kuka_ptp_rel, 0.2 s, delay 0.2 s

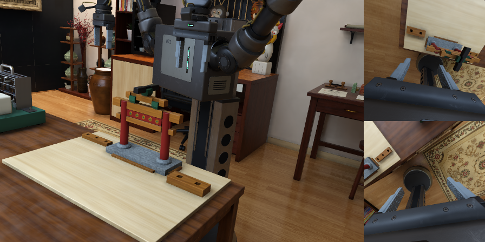R joints 170 22 -143 131 -36 47 -172, 357 -219 1096, 1 0 -100, -1 -100 0, 110. L joints 163 49 -132 125 -83 46 -9, 360 371 1100, 0 -1 -100, 33 -94 1, 70. Torso joints 626. Camera 922 1043 1209, -60 -74 -30, -79 61 9

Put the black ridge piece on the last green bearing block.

R: PTP_REL {A1 0.03, A2 -0.06, A3 0.09, A4 0.02, A5 0.03, A6 0.03, A7 0.12}
L: PTP_REL {A1 0.12, A2 0.16, A3 -0.08, A4 0.03, A5 -0.15, A6 -0.01, A7 -0.18}
